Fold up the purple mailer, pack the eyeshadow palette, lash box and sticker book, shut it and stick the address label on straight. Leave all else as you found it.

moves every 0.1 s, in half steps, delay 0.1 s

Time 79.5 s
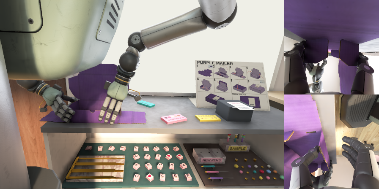C516 R468562394465593494503495400058t500461645i523537646m500536647r477537647e560465382 L424567414583556503497499600126t500577643i523428647m500427645r477427646e332475359

R535440516492518503500
R553438522486538503500
R567454525479554505500
R572474523475562507500
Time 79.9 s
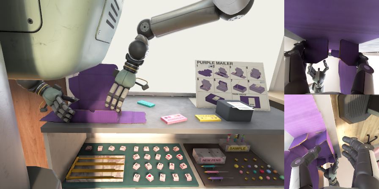C516 R476551397462592495484487402057t500462644i523537646m500536647r477537647e568461377 L424567414583556504497499600126t500577643i523428647m500427644r477427646e332475359

R569486517472566507500t500500501
R566492512470568505500e551504446
R555498502470568505500e542502455 Lt500484506i500527505m500500501
R546504491469566504500
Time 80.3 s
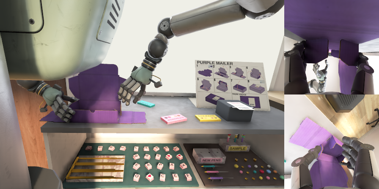C516 R490548401455589496441467427057t500461645i523537646m500536647r477537647e581461365 L425567414583556504497499600126t500577643i523428647m500427644r477427646e332475359

R539510482468566503500
R533514476468566503500 Lt500482506i500529505m500497498r500510503
R530516473468564503500
R526514475469558501500 Lt500481506i500530505m500498498
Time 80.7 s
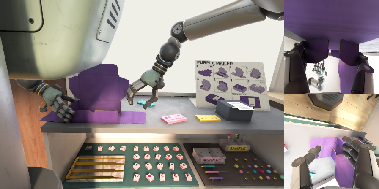C516 R498550397451587498416453473057t500461645i523537646m500536647r477537647e588463355 L425567414583556503497499600126t500577643i523428647m500425644r477428646e332475359

R516508485480536501500
R505502494 Lt500482506i500529505m500499499
Lt500483506i500528505
Li500527505m500498499r500508503
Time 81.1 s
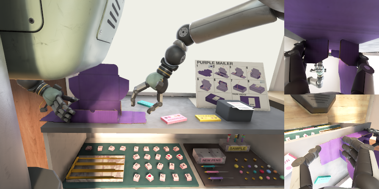C516 R501552395450587498413450498057t500462645i523537646m500536647r477537647e591465350 L425567414583556503497499600126t500577643i523428647m500423642r477428646e332475360

Lt500484506
Li500526505
Lm500499500
R497500497
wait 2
Lt500482507i500528506m500502501r500511504
